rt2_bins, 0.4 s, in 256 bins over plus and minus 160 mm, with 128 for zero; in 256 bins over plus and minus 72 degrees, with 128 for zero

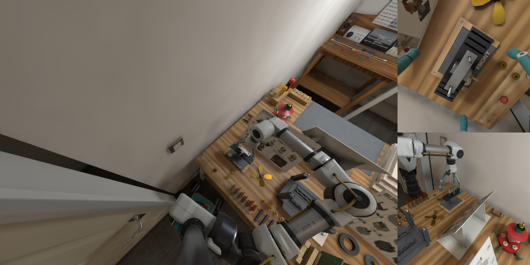R 514 -58 173, 3 0 -100, -97 23 -3, 171, tips 0 -92 200, 79 46 200, -80 46 200. Base. Camera 87 29 1022, 39 26 -88, 54 -84 0

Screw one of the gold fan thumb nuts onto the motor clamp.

0 88 122 153 127 129 175 56 128 139 128 119 123 128 138 123 128 128 128 128
